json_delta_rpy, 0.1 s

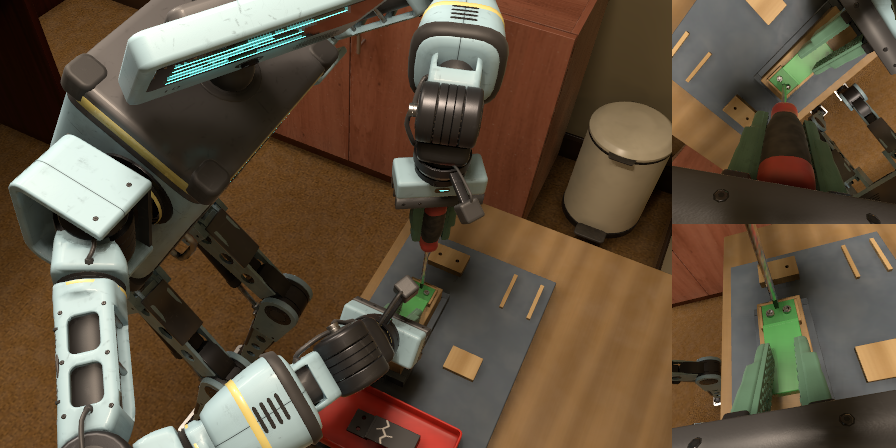R 465 -88 931, 2 79 -61, 100 -1 2, 20. L 465 -29 1058, -1 0 -100, -84 -54 1, 29. Base. Camera 652 -632 1821, -31 56 -77, 88 48 0

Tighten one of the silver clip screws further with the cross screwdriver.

{"left": {"position": {"x": 1.8, "y": -0.7, "z": 0.4}, "rotation": {"roll": -0.1, "pitch": -0.1, "yaw": 12.1}, "grip": 0.00}}
